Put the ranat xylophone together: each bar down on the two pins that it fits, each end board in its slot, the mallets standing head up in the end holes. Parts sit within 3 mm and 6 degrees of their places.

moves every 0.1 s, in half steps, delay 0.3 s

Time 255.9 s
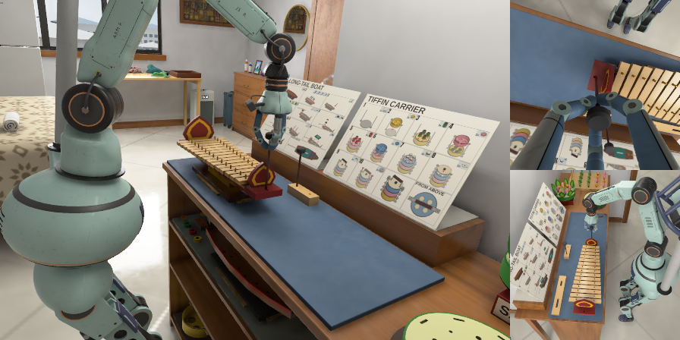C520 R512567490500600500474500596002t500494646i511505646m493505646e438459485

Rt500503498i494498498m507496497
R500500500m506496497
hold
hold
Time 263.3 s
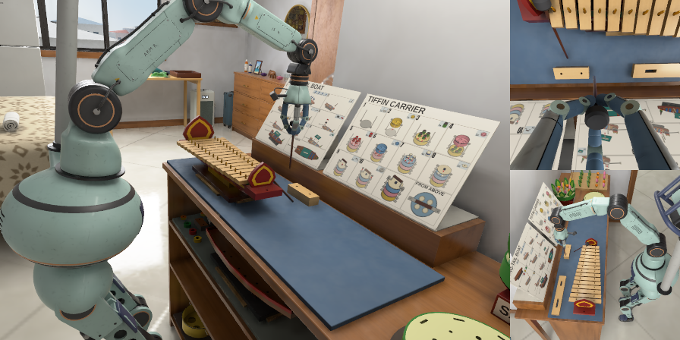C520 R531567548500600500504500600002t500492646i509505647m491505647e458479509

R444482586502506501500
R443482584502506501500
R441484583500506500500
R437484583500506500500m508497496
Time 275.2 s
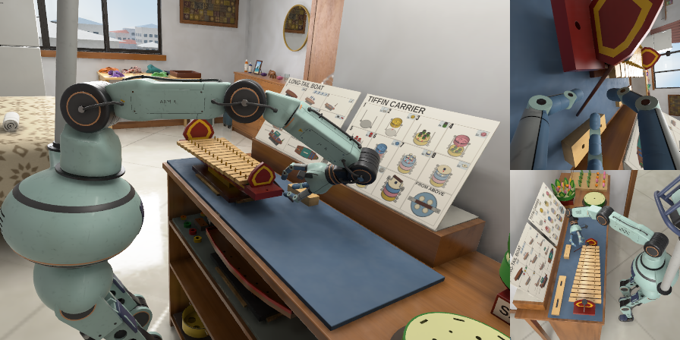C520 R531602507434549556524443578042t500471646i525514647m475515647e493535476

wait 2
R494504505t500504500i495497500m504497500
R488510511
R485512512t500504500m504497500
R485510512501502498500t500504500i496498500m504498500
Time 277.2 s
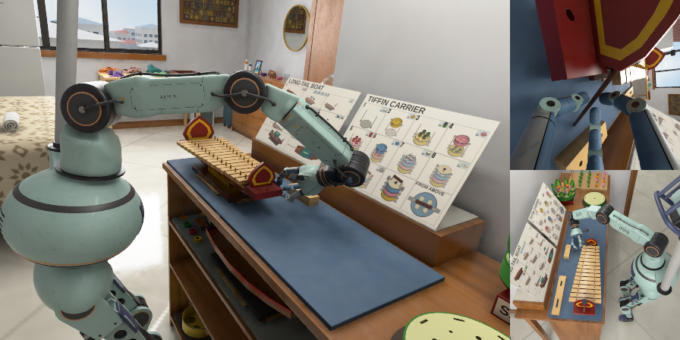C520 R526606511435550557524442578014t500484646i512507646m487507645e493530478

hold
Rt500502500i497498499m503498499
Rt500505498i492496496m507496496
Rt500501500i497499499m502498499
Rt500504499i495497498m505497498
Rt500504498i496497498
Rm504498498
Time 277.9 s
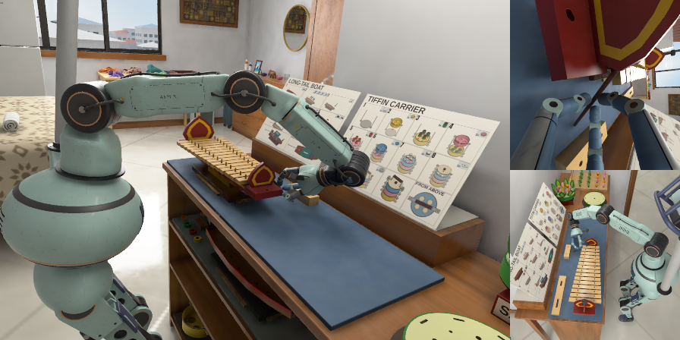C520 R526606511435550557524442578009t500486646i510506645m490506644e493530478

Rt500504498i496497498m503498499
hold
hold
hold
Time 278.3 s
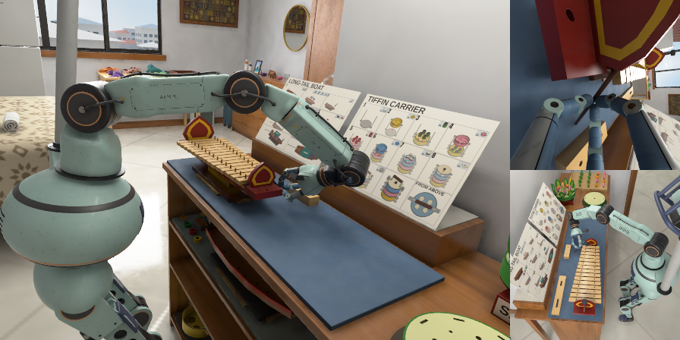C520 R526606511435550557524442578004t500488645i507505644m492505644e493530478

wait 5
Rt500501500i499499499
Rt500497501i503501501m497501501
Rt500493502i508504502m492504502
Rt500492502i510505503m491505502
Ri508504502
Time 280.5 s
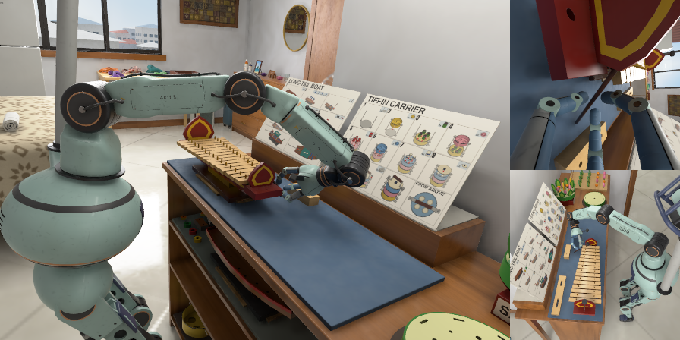C520 R526606511434549557524442578022t500481647i516510647m484510646e493531478

R498502503
R499502502
hold
hold
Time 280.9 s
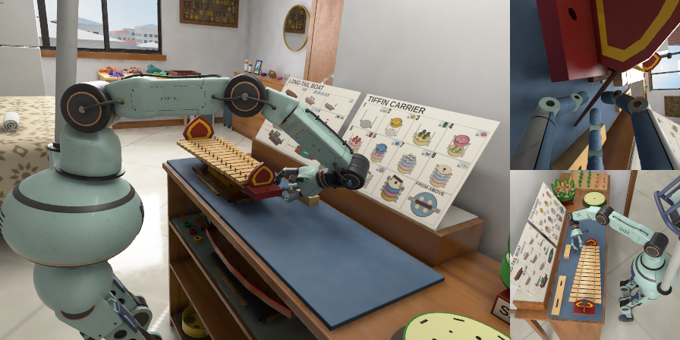C520 R525606511433547557524440577022t500481647i516510647m484510646e493532478

Rt500503499i497498499m503498499
Rt500506498i493496497m507496497
Rt500502499i498498499m502498499
Rt500504499i495497498m505497498
Rt500498501i503501502m497501502
hold
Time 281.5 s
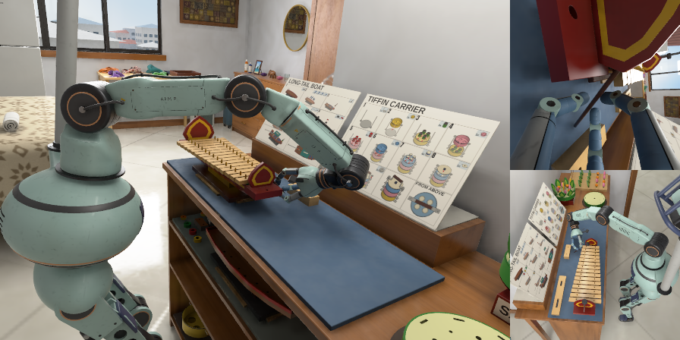C520 R525606511433547557524440577014t500484646i513507645m487508645e493532478

hold
hold
Rt500501500i497499499m502499499
Rt500505498i493496497m507496497
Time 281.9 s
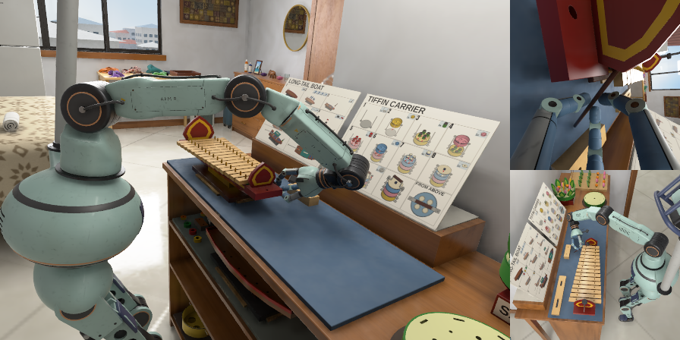C520 R525606511433547557524440577017t500483646i514508647m486508646e493532478

Rt500501500i497499499m502499499
Rt500504499i495497498m505497498
Rt500504498i496497498
Rm504497498
Rt500505498
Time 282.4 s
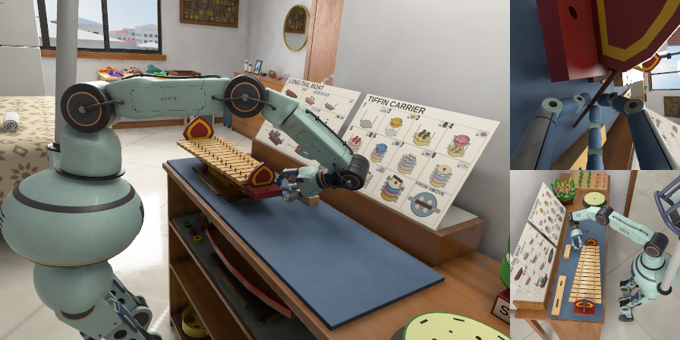C520 R525606511433547557524440577011t500485646i510506645m489506645e493532478

Rm502498499
hold
Rt500506498i497496498m503496499
Rt500506497i496495497m503495498
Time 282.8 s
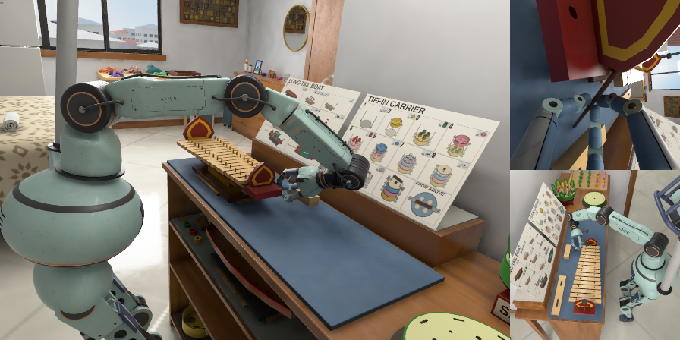C520 R525606511433547557524440577007t500486645i508506645m491506644e493532478

Rt500507497m504495498
Ri496494498m503495498
hold
hold
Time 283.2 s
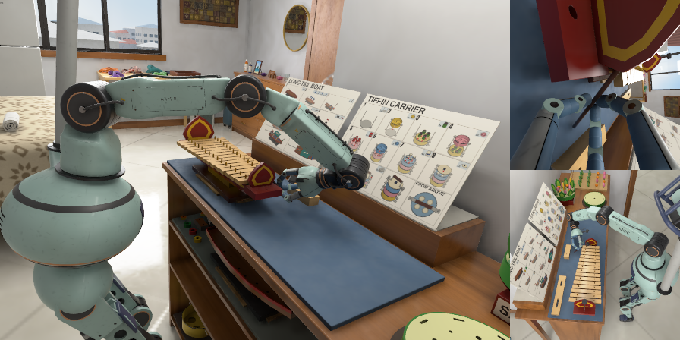C520 R525606511433547557524440577005t500487646i507505644m492505644e493532478

hold
R501498498500502500500t500508496i498494498m502495498
R501498498500504500500
R501498498
R501496498500504500500
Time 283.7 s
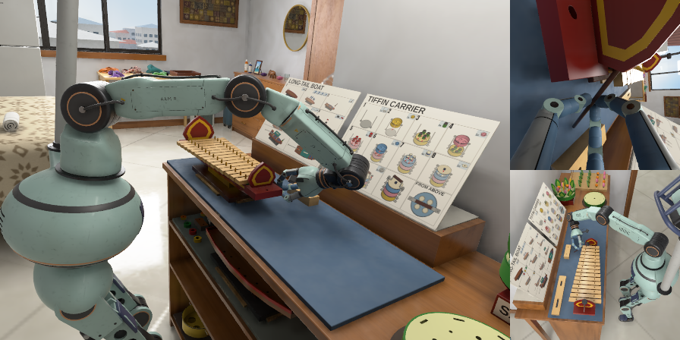C520 R525606511433547557524440577005t500486646i507505645m492505645e493532478

R501494498
R499492497500504500500
R499490497
R501484498i499494498m501495498
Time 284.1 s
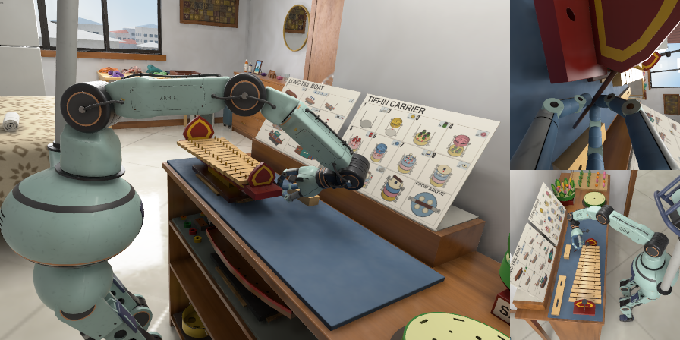C520 R525606511434547559526440576005t500486646i507505645m492505644e493531477

R500482500
R500480500
R500480500
R500480500
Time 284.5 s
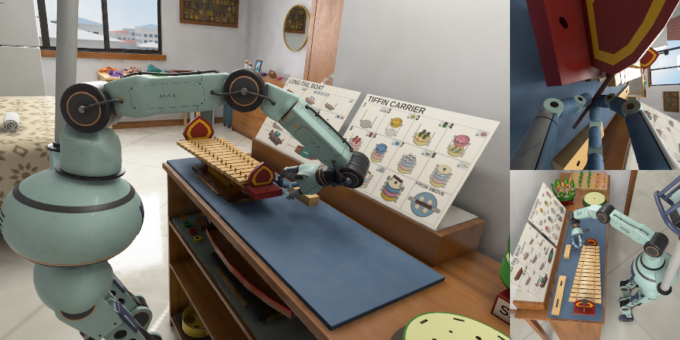C520 R525603511435547560527440576005t500486646i507504645m492505644e492527477

R500482500i500495498m500495499
hold
R500498500502502501500
hold
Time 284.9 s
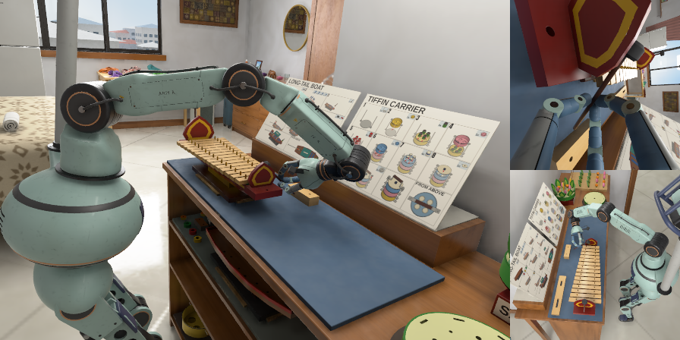C520 R525598511435547560527440576005t500486646i507504645m492505644e492524477

R500500500500500500500
hold
hold
R503486499501504503500
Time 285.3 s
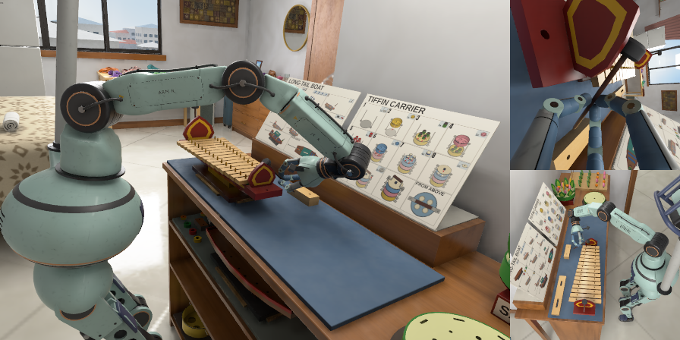C520 R525598511436546561528440575005t500486646i508504644m492505644e492524477

R503472499500508507500
R504466498499512512500
R504466493500514514500
R505468489502516516500
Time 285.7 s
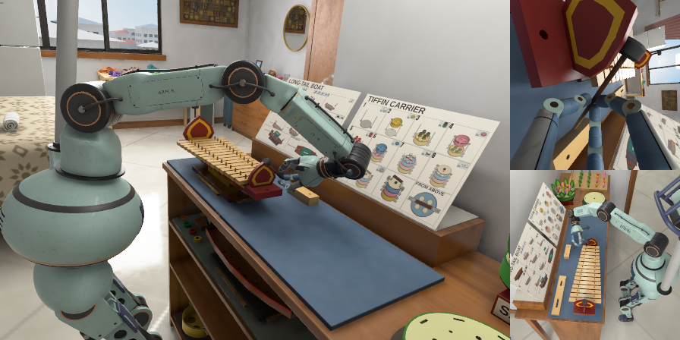C520 R526596511436545562530440574005t500486646i508504644m492505644e491522476

R505470489502518516500
R503474488500518517500
R503478488500518517500
R502480487500518517500
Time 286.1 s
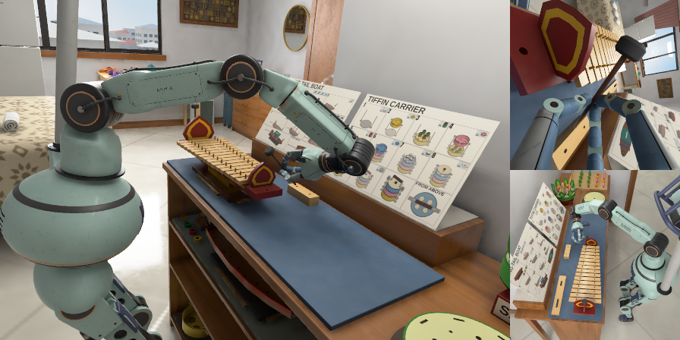C520 R527588509439539569544444570005t500486646i508504644m492505644e490520473

R502482487502516516500
R503484485502516516500
R501484484502516516500
R500486486500516514500
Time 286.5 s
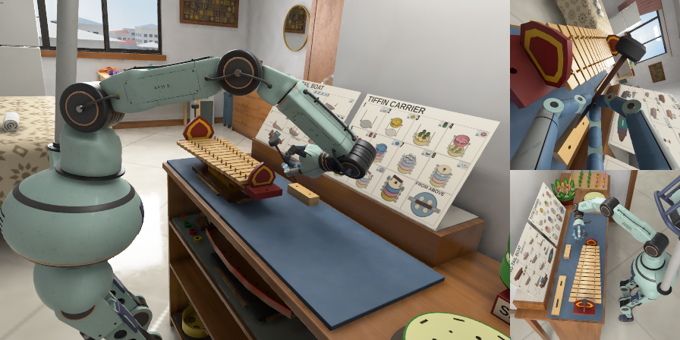C520 R527583507444531577560451563005t500486646i508504644m492505644e489517469

R500488486500516514500
R499488487502516516500
R498488484500516517500
R497490483500516514500
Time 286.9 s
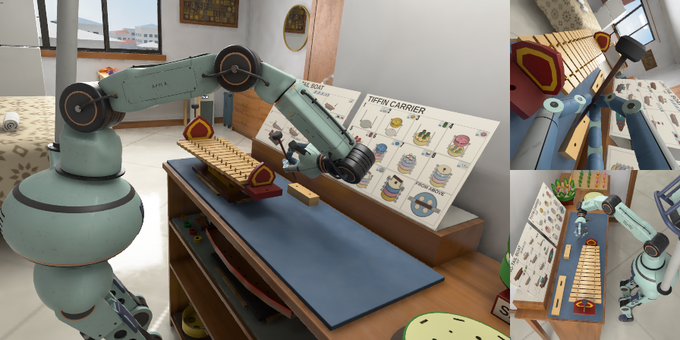C520 R528580504451525584573459555005t500486646i508504644m492505644e488515465

R497492486500514514500
R497492486500514514500
R496492485500516514500
R496494485500516514500
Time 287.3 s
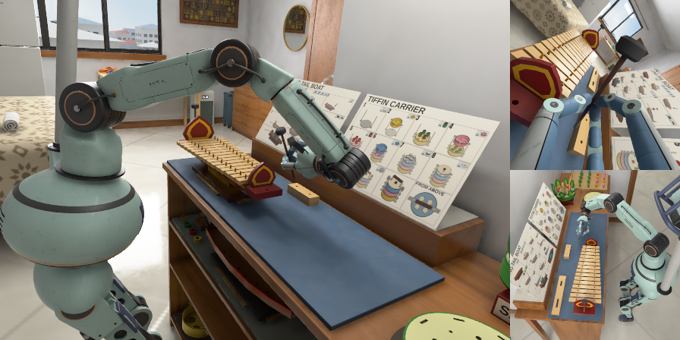C520 R528577501459520589583468545005t500486646i508504644m492505644e487512462

R494494484501514513500
R493494486501514513500
R490496486500514514500
R491496484500514514500
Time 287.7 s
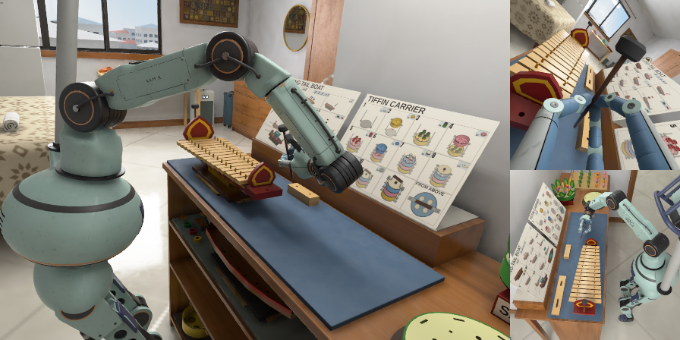C520 R527576498467516593590477536005t500486646i508504644m492505644e485509460

R488496485500514514500
R486498485499514512500
R484500484499514512500
R480502484500514514500
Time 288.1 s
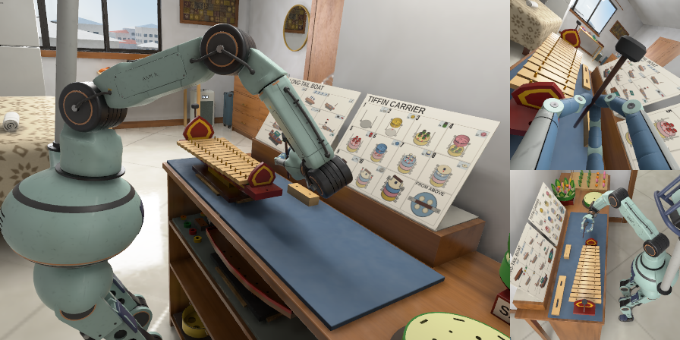C520 R525574494477512597596488524005t500486646i508504644m492505644e482505456

R475504483500512514500
R468506486500510510500
R463508490500508507500
R467508492
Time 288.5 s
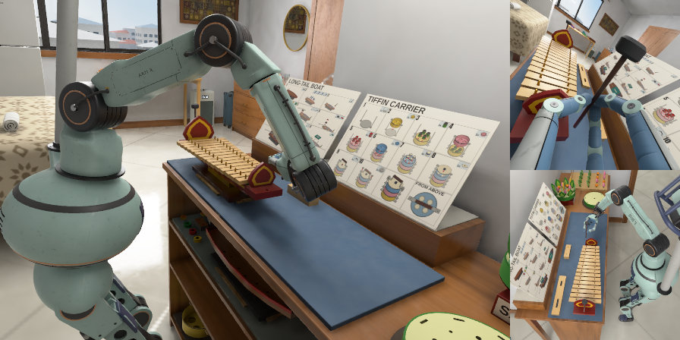C520 R522574491487511599599498514005t500486646i508504644m492505644e479501453

R475508495
hold
hold
R500500500
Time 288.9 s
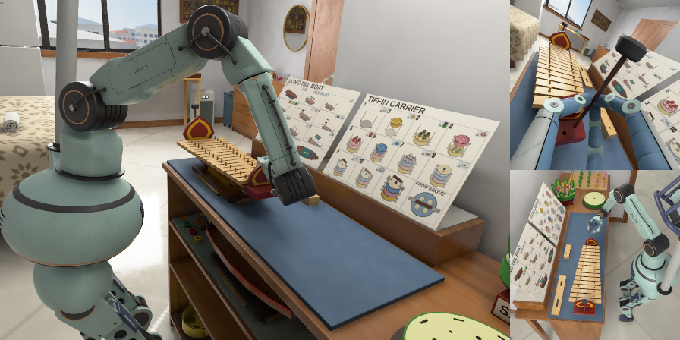C520 R515576489491510599600502509005t500486646i508504644m492505644e477498451

hold
hold
hold
hold
R498508499
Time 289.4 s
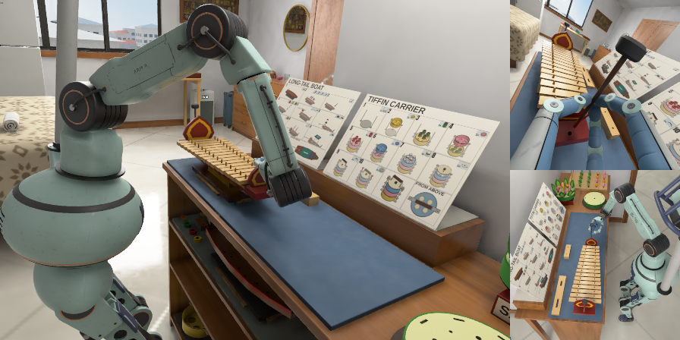C520 R514576489491510599600502509005t500486646i508504644m492505644e477498451

R497516498497500501500
R498516499496500499500
R500514500496500499500
hold
hold
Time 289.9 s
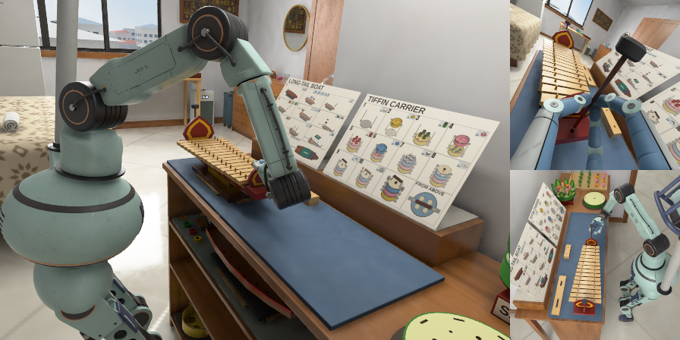C520 R513579488491512599600502509005t500486646i508504644m492505644e478499451

R500500500
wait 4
R500502500
hold
R502504501
R502508501
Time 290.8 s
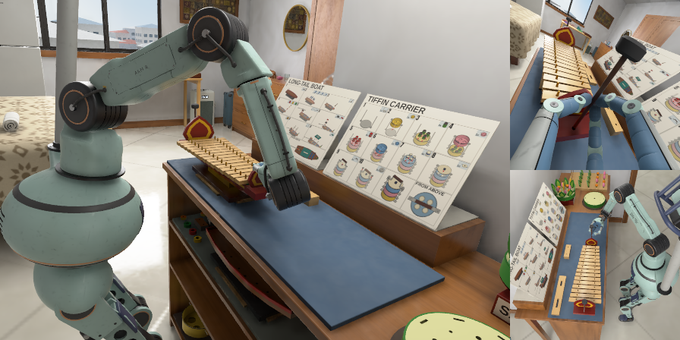C520 R513580488491513599600502509005t500486646i508504644m492505644e478500451

R500510500
R500508500
R500508500
R499506502
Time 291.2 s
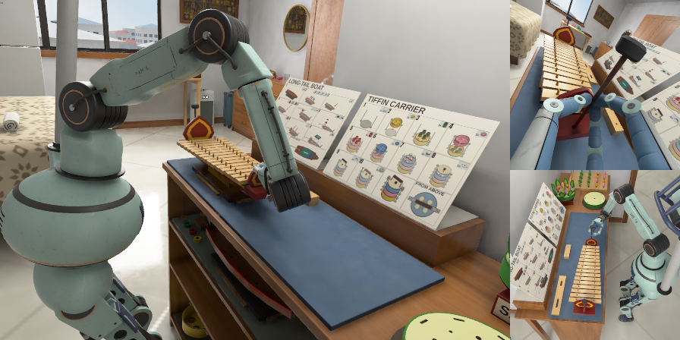C520 R514582489491513599600502509005t500486646i508504644m492505644e479501450

R499504502
hold
hold
hold
